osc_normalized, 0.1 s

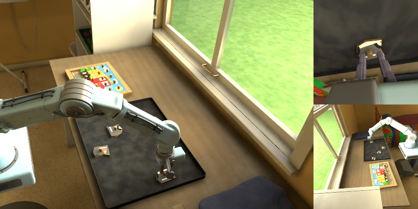R 638 -276 806, 0 0 -100, 100 -3 0, 25. Base. Camera 254 -912 1689, 37 70 -61, 91 -41 7

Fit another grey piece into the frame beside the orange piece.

[0.004, 0.000, -0.024, 0.000, 0.000, 0.006, 0.31, 0.000, 0.000, 0.000]
